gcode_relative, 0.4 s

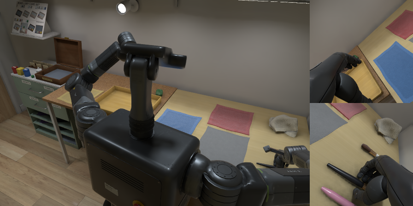R 586 -382 765, 0 0 -100, 99 15 0, 24, tips 15 27 124, 21 67 125, 4 65 125, -12 67 122, -27 69 109. L 472 311 1134, 0 0 -100, -100 0 0, 96, tips 15 12 123, 21 -106 124, 4 -106 125, -13 -107 122, -28 -104 102. Base. Camera -337 -272 1602, 71 46 -54, 54 -84 -1

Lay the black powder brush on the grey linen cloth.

T1 G91 G1 X0.0 Y0.0 Z0.0 A0.0 B0.0 C0.0 S12.8
T1 M100 (thumb) 0.1 5.0 0.0
T1 M100 (index) 0.0 -5.1 0.0
T1 M100 (middle) 0.0 -4.6 -0.2
T1 M100 (ring) 0.0 -6.2 0.0
T1 M100 (little) -0.1 -6.2 0.0
